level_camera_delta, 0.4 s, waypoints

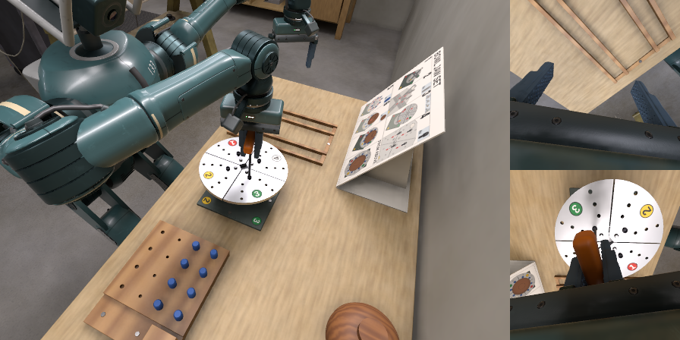R 11 422 432, 0 100 0, -99 0 16, 17. L 122 414 796, 1 100 1, -99 1 -15, 106. Base. Camera 617, 4 75 67, 100 -5 0

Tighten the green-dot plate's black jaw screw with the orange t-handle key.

R500500500500397501483 L500500500
